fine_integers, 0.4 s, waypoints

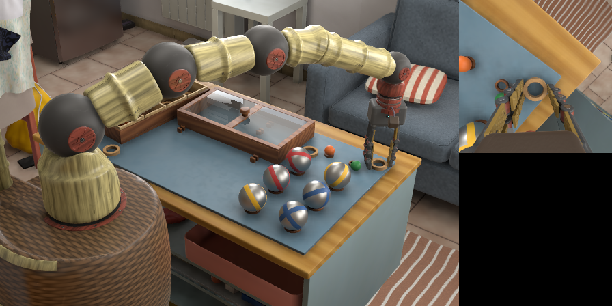R 786 -358 31, -1 1 -100, 60 -80 -2, 46. Base. Camera -704 -911 1045, 68 49 -54, 58 -82 0
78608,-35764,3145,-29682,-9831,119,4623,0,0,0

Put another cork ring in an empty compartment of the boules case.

78302,-32752,9531,-29687,-9832,101,4041,3,-2,0
